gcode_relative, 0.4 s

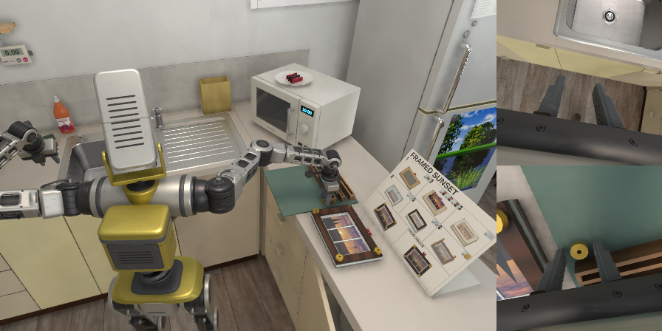R 341 -640 31, 0 0 -100, 99 13 0, 40. L 306 422 285, 47 13 -87, 26 -96 0, 40. Base. Camera -698 -303 1007, 80 -1 -60, -2 -100 -1

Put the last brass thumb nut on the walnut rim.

T1 G91 G1 X-0.2 Y0.0 Z-6.0
